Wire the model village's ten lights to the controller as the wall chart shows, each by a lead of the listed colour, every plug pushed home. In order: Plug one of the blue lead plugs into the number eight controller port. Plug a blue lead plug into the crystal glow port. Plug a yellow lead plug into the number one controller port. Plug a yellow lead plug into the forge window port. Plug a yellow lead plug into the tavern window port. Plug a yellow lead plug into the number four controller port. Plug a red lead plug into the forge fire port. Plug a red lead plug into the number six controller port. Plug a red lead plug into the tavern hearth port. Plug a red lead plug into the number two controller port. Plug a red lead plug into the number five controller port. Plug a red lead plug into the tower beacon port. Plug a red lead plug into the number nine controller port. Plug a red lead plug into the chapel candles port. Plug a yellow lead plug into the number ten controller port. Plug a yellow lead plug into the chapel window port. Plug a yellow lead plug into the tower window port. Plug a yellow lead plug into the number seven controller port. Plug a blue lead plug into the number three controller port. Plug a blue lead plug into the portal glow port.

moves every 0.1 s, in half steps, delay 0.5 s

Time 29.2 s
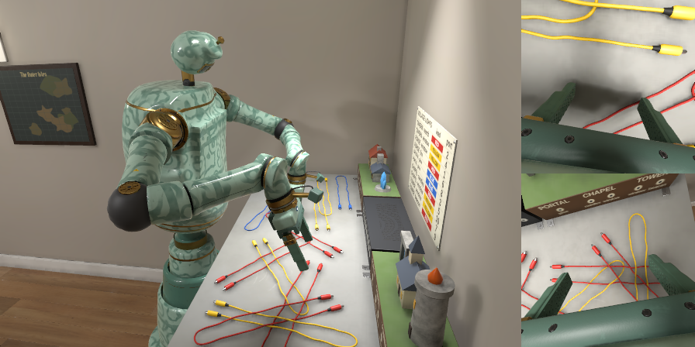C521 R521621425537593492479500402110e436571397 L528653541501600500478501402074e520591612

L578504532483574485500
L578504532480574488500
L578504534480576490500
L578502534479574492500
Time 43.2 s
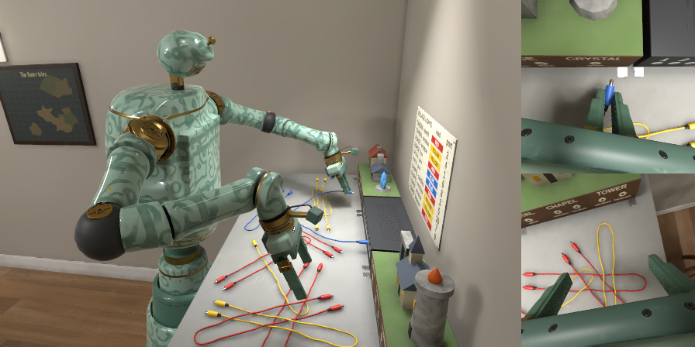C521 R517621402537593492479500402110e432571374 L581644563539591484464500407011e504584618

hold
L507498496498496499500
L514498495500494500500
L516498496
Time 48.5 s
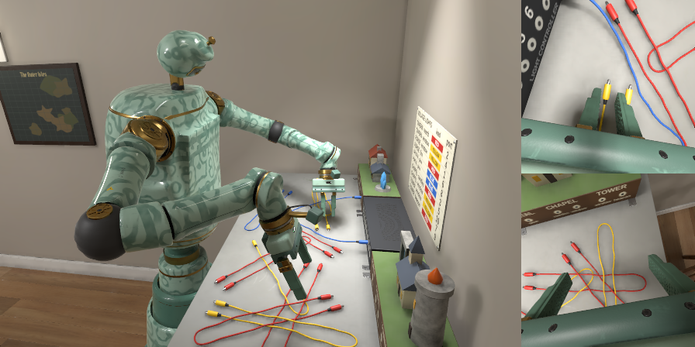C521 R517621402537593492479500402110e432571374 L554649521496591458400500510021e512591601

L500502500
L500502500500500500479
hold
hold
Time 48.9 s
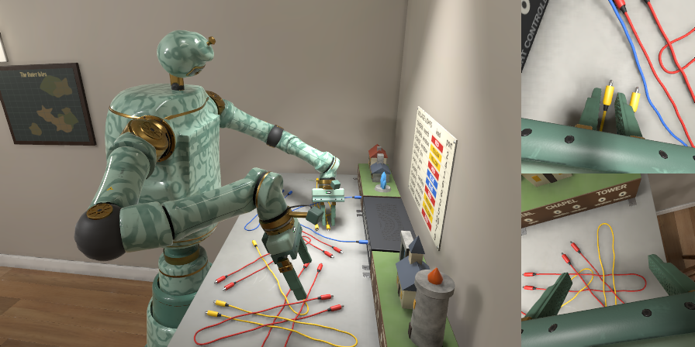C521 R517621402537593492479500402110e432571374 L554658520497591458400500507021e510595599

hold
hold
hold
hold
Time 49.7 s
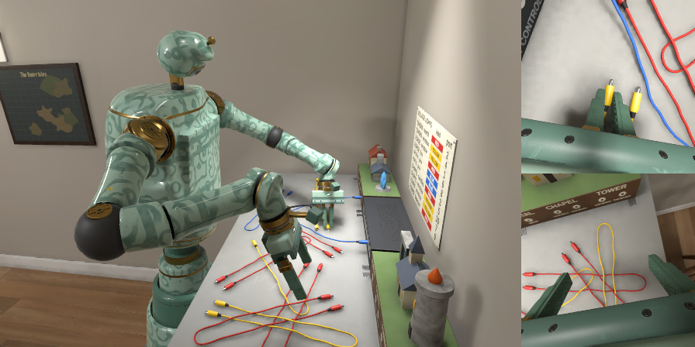C521 R517621402537593492479500402110e432571374 L554659521497591458400500507011e510595599

L516428517500464500500
L529450531500436500500
L536470537500424500500
L537484539500422500500
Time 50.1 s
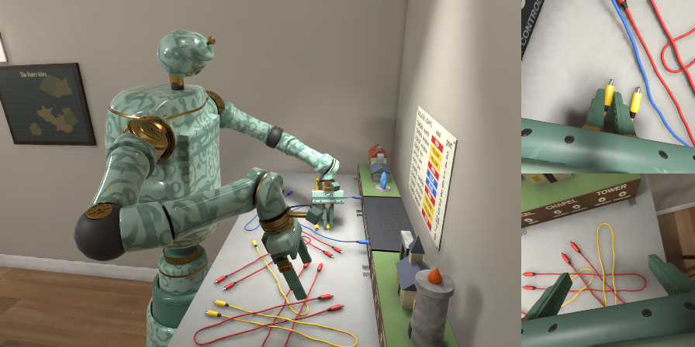C521 R517621402537593492479500402110e432571374 L553658521497591458400500507011e510595599

L538492537498420499500
L538494537500420500500
L538496537500420500500
L538498537500422500500
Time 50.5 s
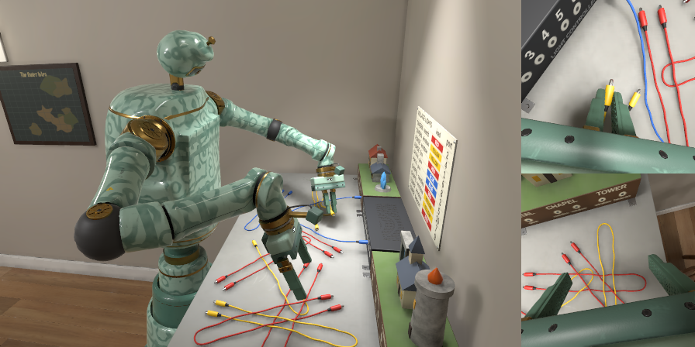C521 R517621402537593492479500402110e432571374 L558645525512591460404500473011e510589605

L543510531500430500500
L550524522500442500500
L545534510500464500500
L535536501
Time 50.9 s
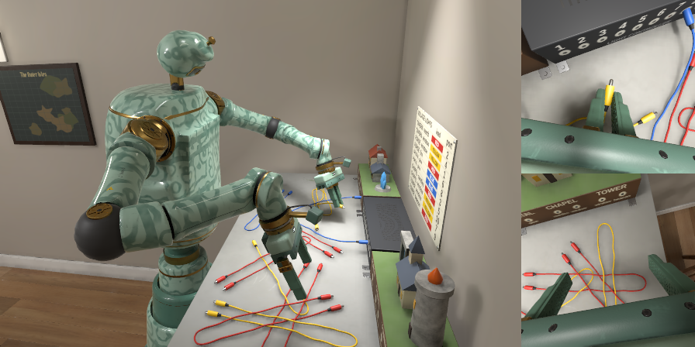C521 R517621402537593492479500402110e432571374 L567644533532591473435500424011e509588609

L519524499
hold
L499500498
hold
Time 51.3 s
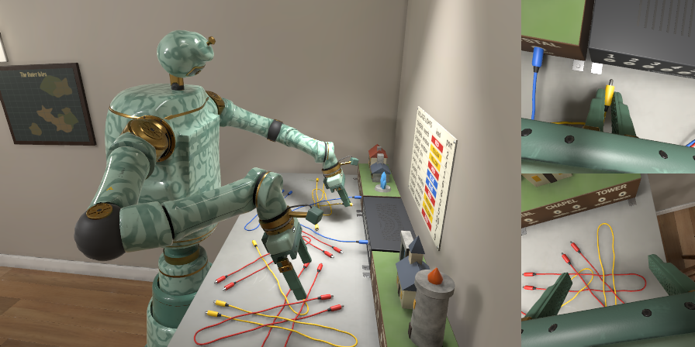C521 R517621402537593492479500402110e432571374 L576647539541591490477500403011e511590604

hold
L504498499
L509498496
L509498496
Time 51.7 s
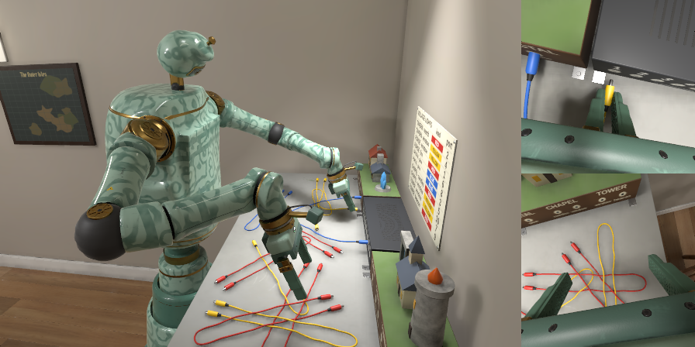C521 R517621402537593492479500402110e432571374 L580651539541591491480500402011e512592600

L507498498
L506498500
L508498500
L509498498
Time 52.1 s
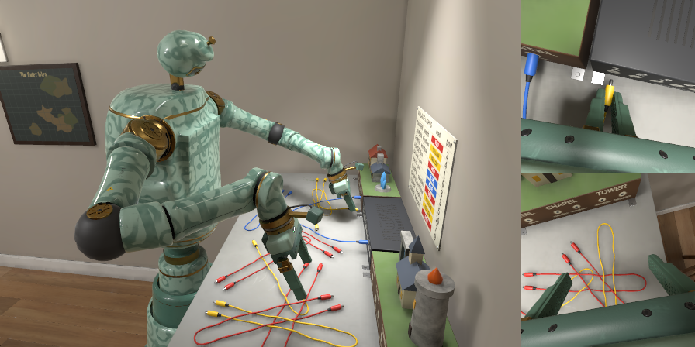C521 R517621402537593492479500402110e432571374 L581651539541591491480500402011e512592599

L509498496
L512500495501500498500
L516500496
L518500495
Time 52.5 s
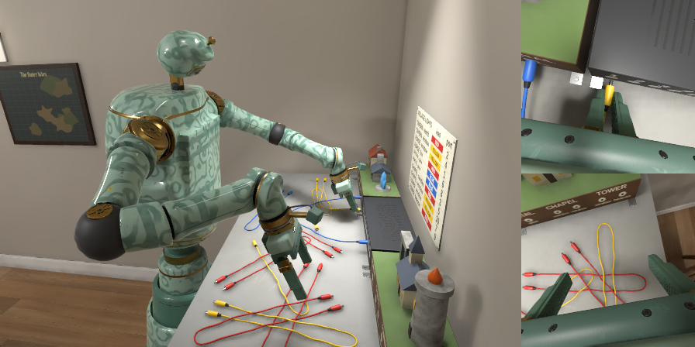C521 R517621402537593492479500402110e432571374 L582651538541591491480500402011e513592598

L522498494
hold
hold
L507498498
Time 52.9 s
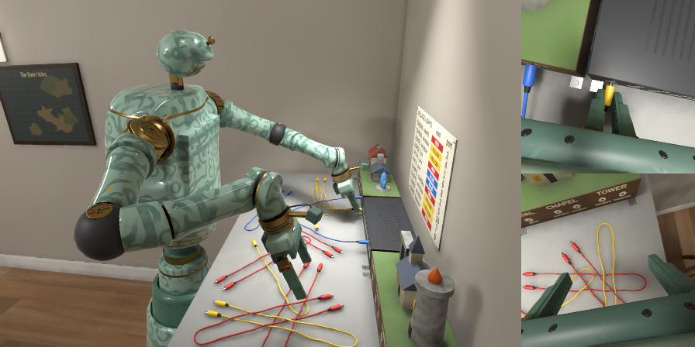C521 R517621402537593492479500402110e432571374 L584651538541591492480500402011e513592596

L498498499
L496498499
hold
L496500499
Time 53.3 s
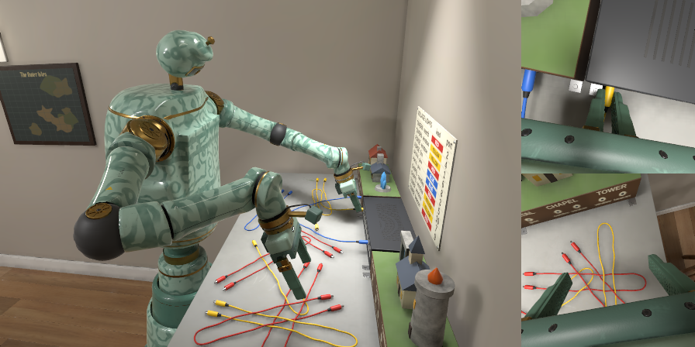C521 R517621402537593492479500402110e432571374 L585651538540591492480500402011e514591594

hold
hold
L496500499499500502510
hold
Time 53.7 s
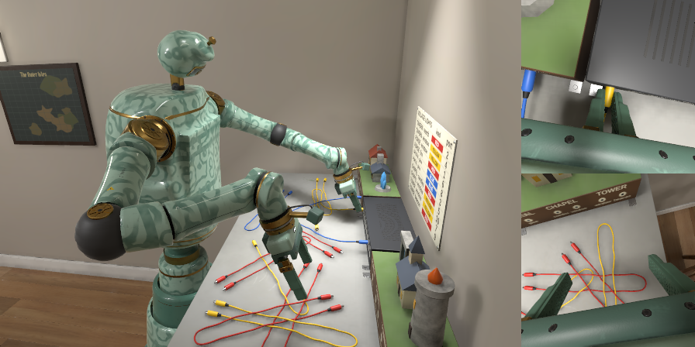C521 R518621402537593492479500402110e432571374 L585651538542591492480500402011e514592595

hold
hold
L494484500500502500500e502488509
L483456502500504500500e502476523
L466448497500520500503
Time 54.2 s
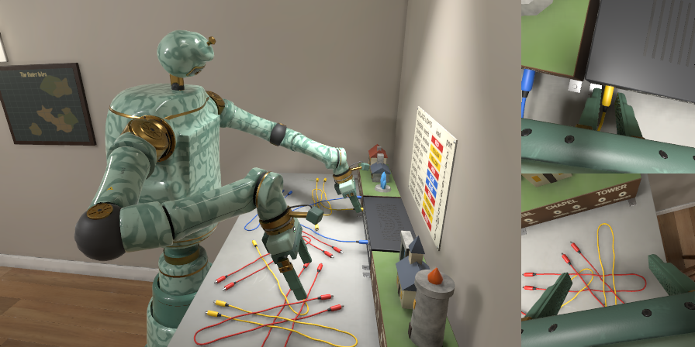C521 R517621402537593492479500402110e432571374 L585651538541591491480500402020e514592595

L444466487500546500500
L434488478500566500500
L430502475500572500500
L431508473499572502500
L433510473499572502500
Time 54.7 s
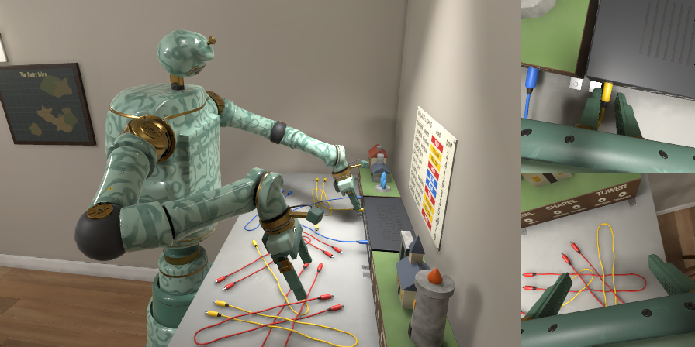C521 R518621402537593492479500402110e432571374 L583647538541591491479500402021e514589598

L435512474500572500500
L433512473498574499500
L434512476499572502500
L436510476499568502500
